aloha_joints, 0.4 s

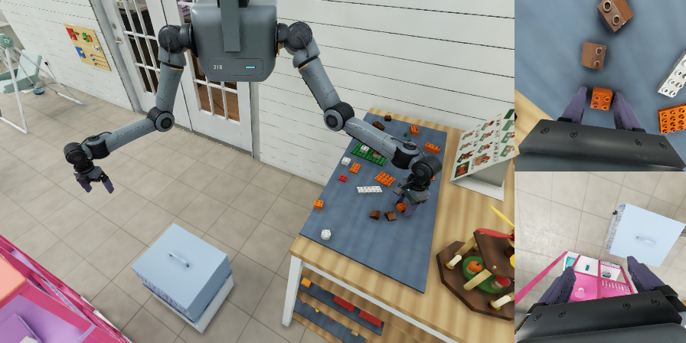R joints 16 15 40 74 6 -96 -48, 415 -602 857, 0 0 -100, 0 100 0, 94. L joints 30 28 39 49 -7 -90 67, 462 680 887, 0 0 -100, -96 -28 0, 49. Torso joints 521. Base. Camera 1125 180 1698, -71 -7 -70, -8 100 -2
[0.532, 0.494, 0.677, 0.862, -0.122, -1.572, 1.166, 0.52, 0.281, 0.259, 0.697, 1.292, 0.110, -1.672, -0.845, 1.00, 0.521, 0.000, 0.000, 0.000]

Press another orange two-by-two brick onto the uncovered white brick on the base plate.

[0.531, 0.493, 0.677, 0.863, -0.121, -1.572, 1.166, 0.00, 0.281, 0.259, 0.697, 1.292, 0.110, -1.672, -0.845, 1.00, 0.521, 0.000, 0.000, 0.000]
